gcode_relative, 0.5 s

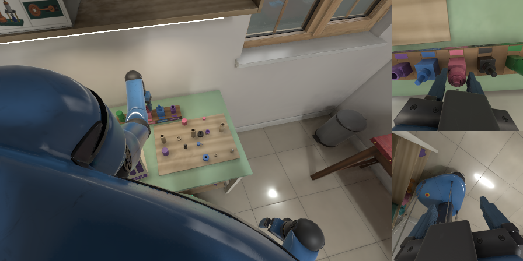R 230 -235 131, 0 0 -100, -8 -100 0, 94. L 471 599 111, -1 -1 -100, -46 89 0, 44. Base. Head 30 59. Camera 88 34 891, 44 26 -86, 50 -87 0

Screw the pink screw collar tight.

T2 G91 G1 X-0.1 Y0.0 Z0.3 A0.0 B-0.2 C-2.6 S27.5
